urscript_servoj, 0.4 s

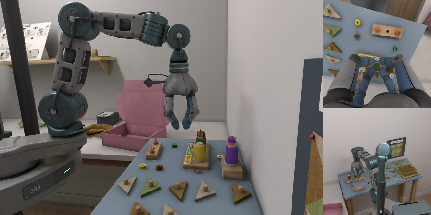R joints -49 28 10 98 -2 71 -45, 512 260 117, 0 1 -100, 38 93 1, 23, tips 0 -21 157, 21 0 157, 0 21 158, -21 0 158. Torso joints 522. Base. Camera 715 -367 301, -38 90 -20, 92 38 -5
servoj([-0.8469, 0.4873, 0.1828, 1.7073, -0.0411, 1.2442, -0.7832])
rq_move(219)
set_thumb([0.000, -0.021, 0.157])
set_index([0.021, 0.000, 0.157])
set_middle([0.000, 0.021, 0.158])
set_ring([-0.021, 0.000, 0.158])
set_torso([0.522])
set_base([0.000, 0.000, 0.0000])

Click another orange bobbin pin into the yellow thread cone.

servoj([-0.9032, 0.5615, -0.0570, 2.0867, -0.0130, 1.1091, -0.8338])
set_index([0.020, 0.000, 0.158])
set_base([0.000, 0.000, 0.0002])
